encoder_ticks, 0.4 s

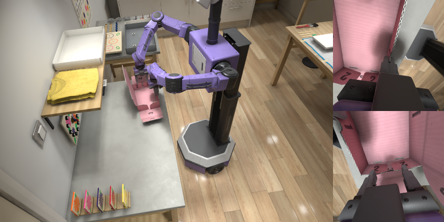R joints 107 57 58 113 -66 -83 -12, 458 -242 80, 2 0 -100, 100 -2 2, 67. L joints 98 -2 68 90 -60 -80 21, 392 -99 57, 1 0 -100, -100 2 -1, 3. Torso joints 746. Base. Camera 615 1045 1150, -16 -65 -74, -95 30 -6
3267,2701,2706,3336,1303,1108,1916,67,3159,2030,2816,3076,1370,1143,2283,3,746,0,0,2048

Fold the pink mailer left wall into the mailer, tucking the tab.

3255,2690,2705,3316,1313,1111,1900,68,3151,2025,2810,3065,1370,1148,2287,30,745,0,0,2048
